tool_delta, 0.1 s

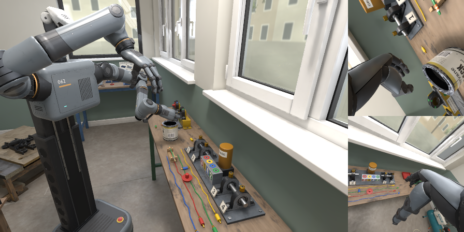R -107 171 704, 0 100 0, 90 0 -44, 96, tips 17 -13 122, 29 106 123, 6 107 125, -18 107 121. L -11 468 1154, 31 34 89, -88 -26 41, 33, tips 16 -22 123, 26 -72 124, 6 -72 125, -13 -40 67. Base. Camera 651, -1 38 93, 100 1 0

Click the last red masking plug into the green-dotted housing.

R500500500t500500500 L510468448503520505501t500500500i500500500m500501500r500500499
